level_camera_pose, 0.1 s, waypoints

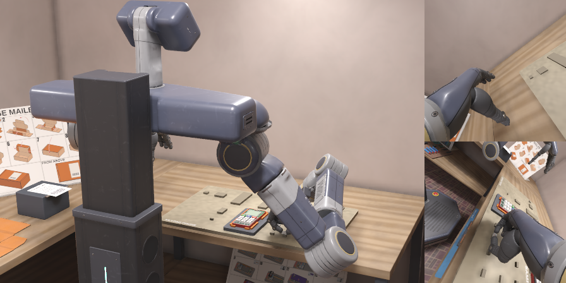R 187 741 1646, -4 100 2, -86 -5 51, 2, tips 18 34 106, 18 58 108, 7 44 69, -10 40 62, -22 40 56. L -175 598 1945, 11 97 23, -43 26 -86, 96, tips 15 12 123, 21 -106 124, 4 -106 125, -13 -107 122, -28 -104 102. Base. Camera 760, 0 28 96, 100 2 0
R547685661496600502414495551002t500500500i500500500m500500500r500500500l500500500 L456650736511597523457526414096t500500500i500500500m500500500r500500500l500500500 B500500500

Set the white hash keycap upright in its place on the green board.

R545680662496600502414496551000t500503498i500498499m500500501 L456649736 B501499500
